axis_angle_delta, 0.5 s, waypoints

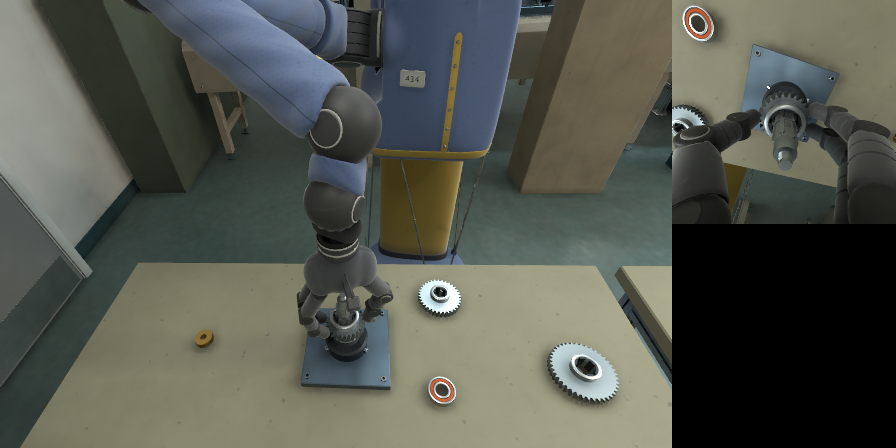R 788 -134 102, -1 0 -100, 35 -94 0, 61, tips 0 -43 176, 15 41 178, -15 41 178. Base. Camera 1139 -42 649, -72 -19 -67, -19 98 -7

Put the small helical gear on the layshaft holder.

position: -0.1 0.0 -1.2; rotation: -0.22 0.76 0.61 0.2; gripper: 4.7; thumb: 0.0 3.2 -0.9; index: 0.0 -2.5 -0.6; middle: 0.0 -2.5 -0.6
